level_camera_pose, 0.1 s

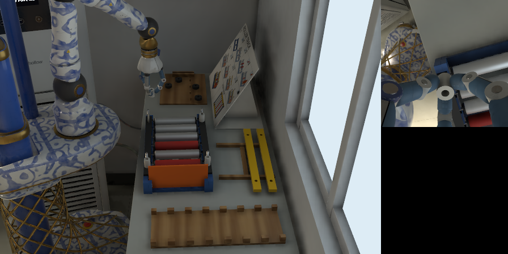R -142 915 1564, 1 100 1, 73 0 -69, 15, tips 0 -15 146, 14 8 146, -13 8 146. Base. Camera 1071, 0 57 82, 100 0 0
R465729641501600501573500431015t500500500i500500500m500500500 B500500500

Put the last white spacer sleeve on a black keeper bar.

R463727629501600500578500438000t500505498i494497497m506496497
